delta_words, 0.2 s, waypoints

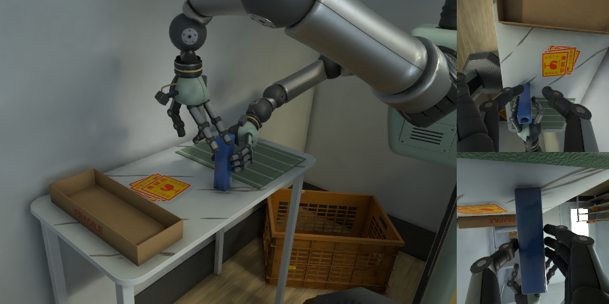R 20 429 893, -43 34 -84, 89 0 -45, 40, tips 0 -31 145, 23 27 147, 0 26 146, -23 24 147. L -73 322 798, 2 100 10, -78 -5 63, 30, tips 0 25 145, 23 -103 129, 0 -23 147, -23 -101 130. Base. Camera 516, 3 41 91, 100 -6 0

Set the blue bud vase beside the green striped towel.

R right 0 close 20t500522493i500488497m500488497r500491497 L right 0 open 1t500500500i500499500m500500500r500498499 B500500500
